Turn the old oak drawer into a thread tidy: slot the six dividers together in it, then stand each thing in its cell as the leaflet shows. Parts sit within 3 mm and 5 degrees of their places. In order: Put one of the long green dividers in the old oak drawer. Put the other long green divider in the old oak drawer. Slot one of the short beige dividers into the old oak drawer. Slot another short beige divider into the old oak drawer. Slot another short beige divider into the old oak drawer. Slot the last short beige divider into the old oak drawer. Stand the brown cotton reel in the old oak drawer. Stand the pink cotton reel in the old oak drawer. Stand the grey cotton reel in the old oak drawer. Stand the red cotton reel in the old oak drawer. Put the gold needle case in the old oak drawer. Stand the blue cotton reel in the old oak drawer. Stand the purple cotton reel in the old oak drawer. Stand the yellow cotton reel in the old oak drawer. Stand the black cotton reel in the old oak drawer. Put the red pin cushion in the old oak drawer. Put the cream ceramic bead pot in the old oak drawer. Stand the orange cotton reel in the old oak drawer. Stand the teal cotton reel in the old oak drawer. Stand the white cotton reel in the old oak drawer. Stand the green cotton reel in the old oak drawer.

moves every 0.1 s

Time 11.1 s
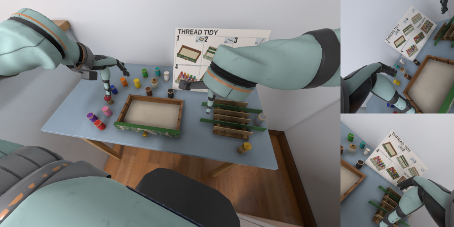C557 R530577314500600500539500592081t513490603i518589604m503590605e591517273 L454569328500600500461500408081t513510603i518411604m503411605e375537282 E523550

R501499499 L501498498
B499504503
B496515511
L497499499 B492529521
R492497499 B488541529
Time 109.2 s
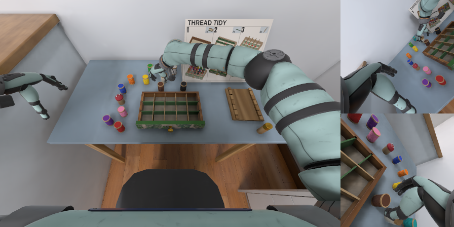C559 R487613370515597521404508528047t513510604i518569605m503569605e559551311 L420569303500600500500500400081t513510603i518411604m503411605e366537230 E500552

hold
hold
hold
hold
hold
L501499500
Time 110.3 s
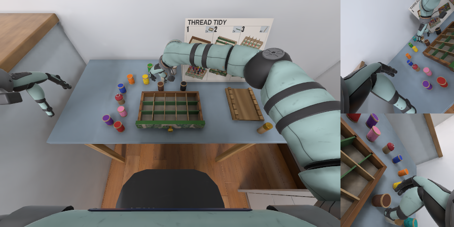C559 R487613370515597521404508528047t513510604i518569605m503569605e559550311 L420572307502600500499500400081t513510603i518411604m503411605e365541233 E500552

L505509513501503499500e499514515
L508510514500504499500e500514520
Re498501500 L512511516499505499500e502516525
L515511517499506500500e503514528
L518511518500508502500e505511531
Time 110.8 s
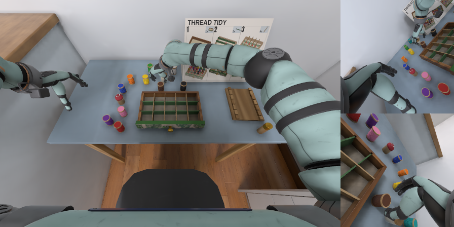C559 R487613370515597521404508528047t513510604i518569605m503569605e558550311 L426579317503600498489498401081t513510603i518411604m503411605e366548245 E500552

L521510518500509504500e506507533
L523508516500509505500e508503534
R501498498 L523507515501509506500e510499533
L521506514501509507500e510498531
L519504512501509507500e511494528
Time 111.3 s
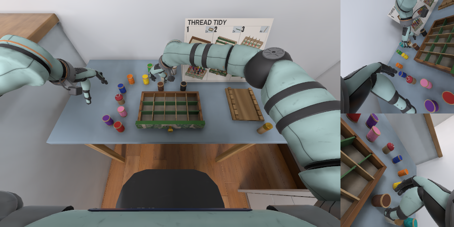C559 R487613370515597521404508528047t513510604i518569605m503569605e558549311 L436584326490599498472495404081t513510603i518411604m503411605e371548263 E500552

L516503511501508508500e511489525
L513501509501507508500e510487521
L510501507501506508500e511489519
L507500505501505507500e507491513
L505498503501503505500e505493509
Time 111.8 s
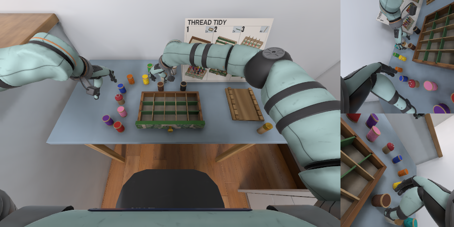C559 R487613370515597521404508528047t513510604i518569605m503569605e558550311 L441586331476597501462492408081t513510603i518411604m503411605e376542274 E500552

L504498501501502503500e503497506
L502499500e502499503
hold
hold
hold
hold
